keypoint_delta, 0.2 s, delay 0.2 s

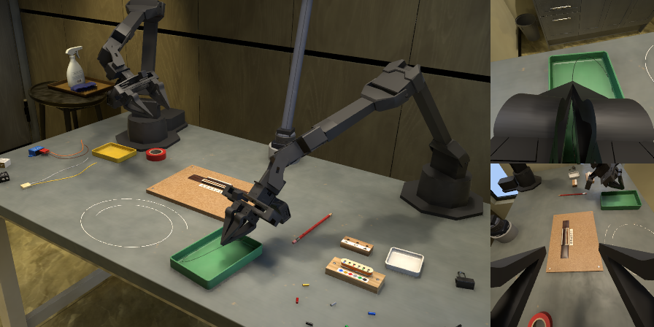R -221 400 1200, 69 63 -36, -52 8 -85, 66. L -25 549 821, -54 69 -48, -64 3 77, 0. Camera 607, 1 41 91, 100 -3 0

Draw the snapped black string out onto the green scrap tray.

R500500500500500500500500500 L499523495503505504503506504
